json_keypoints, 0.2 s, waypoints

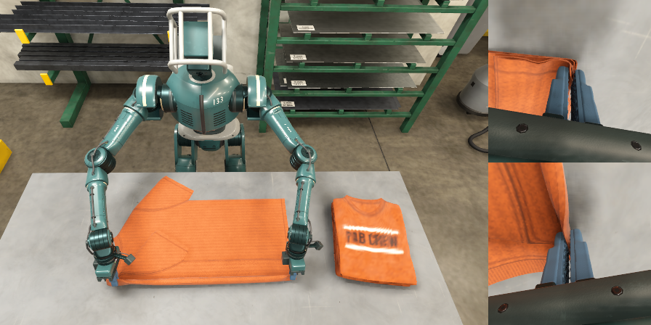R 679 -304 830, 33 1 -95, 95 2 33, 4. L 671 328 830, 31 1 -95, 95 1 31, 6. Base. Camera 1049 108 1974, -62 4 -79, 3 100 3
{"right": {"points": [639.8, -305.3, 943.8, 667.4, -304.2, 826.4, 690.4, -303.8, 834.3]}, "left": {"points": [634.1, 327.5, 944.1, 683.5, 328.3, 834.0, 659.2, 328.0, 826.0]}, "base": [0.0, 0.0, 0.000]}

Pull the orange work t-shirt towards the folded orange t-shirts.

{"right": {"points": [641.2, -305.1, 943.3, 669.4, -304.1, 826.3, 688.4, -303.8, 832.5]}, "left": {"points": [635.3, 327.0, 944.5, 684.3, 328.4, 834.2, 658.6, 328.1, 826.0]}, "base": [-0.7, 0.0, 0.000]}
